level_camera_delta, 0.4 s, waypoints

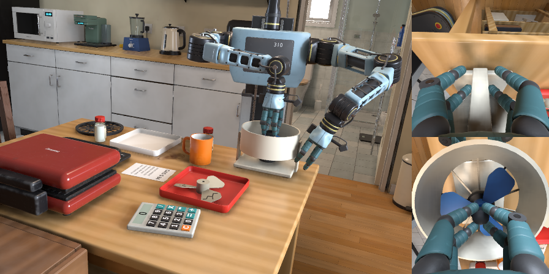R 247 364 1256, 0 100 0, -42 0 -91, 4, tips 19 -10 131, 19 10 131, -19 12 131, -19 -11 130. L 360 447 1209, -41 90 17, -38 0 -93, 45, tips 18 31 131, 19 -31 131, -19 -22 131, -19 21 130. Base. Camera 498, 2 30 95, 100 -6 0

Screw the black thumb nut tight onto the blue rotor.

R499500500500613500498t500502499i500500500m500498499r500501500 L500500500500500500499t500500500i500500500m500521492r500479492 B500500500
